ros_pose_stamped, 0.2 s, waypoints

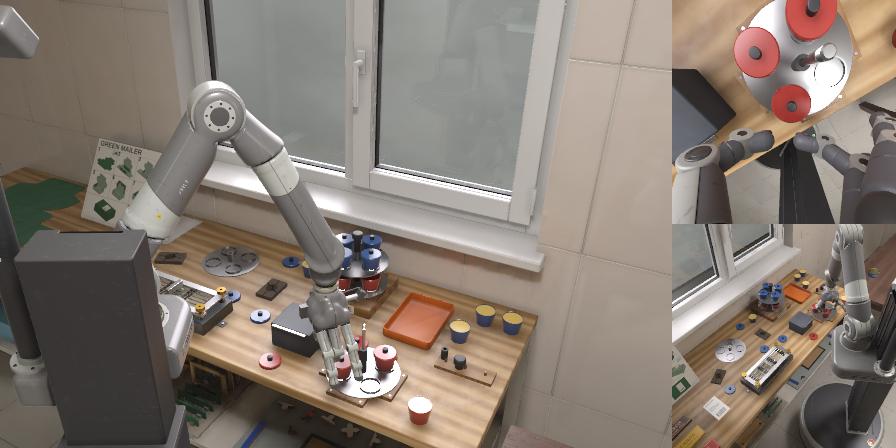R 181 -407 98, 0 -1 -100, -92 -39 0, 22, tips 0 -24 157, 30 114 165, 0 22 160, -30 115 164. Base. Camera -1019 -420 1098, 88 -1 -48, -1 -100 0
pose: {position: {x: 0.1807, y: -0.4071, z: 0.0977}, orientation: {x: 0.832, y: -0.554, z: 0.003, w: 0.004}}
gripper: {position: 0.0223}
thumb: {thumb_x: 0.0000, thumb_y: -0.0239, thumb_z: 0.1574}
index: {index_x: 0.0303, index_y: 0.1135, index_z: 0.1655}
middle: {middle_x: 0.0000, middle_y: 0.0217, middle_z: 0.1597}
ring: {ring_x: -0.0303, ring_y: 0.1151, ring_z: 0.1644}
base: {forward: 0.0000, left: 0.0000, turn_left: 0.000}

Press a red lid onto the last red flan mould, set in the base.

pose: {position: {x: 0.1821, y: -0.3563, z: 0.0994}, orientation: {x: 0.848, y: -0.531, z: 0.001, w: -0.001}}
gripper: {position: 0.0232}
thumb: {thumb_x: 0.0000, thumb_y: -0.0241, thumb_z: 0.1580}
index: {index_x: 0.0303, index_y: 0.1233, index_z: 0.1584}
middle: {middle_x: 0.0000, middle_y: 0.0220, middle_z: 0.1597}
ring: {ring_x: -0.0303, ring_y: 0.1239, ring_z: 0.1580}
